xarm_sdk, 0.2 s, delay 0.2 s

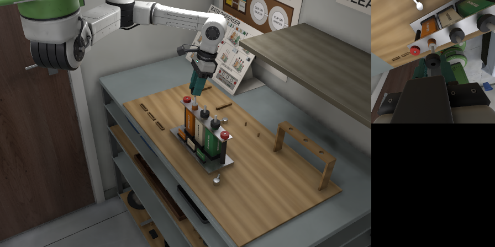R 766 21 228, -25 7 -97, -25 -97 -1, 32. Base. Camera 154 -934 950, 41 68 -61, 86 -51 0
arm.set_servo_cartesian([766.4, 21.1, 228.5, -179.6, 15.2, -14.5])
arm.set_gripper_position(289)
base.move(0.0, 0.0, 0.0)

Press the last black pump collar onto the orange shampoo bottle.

arm.set_servo_cartesian([766.0, 20.5, 221.6, -179.5, 15.1, -14.2])
arm.set_gripper_position(206)
base.move(0.1, 0.0, 0.0)
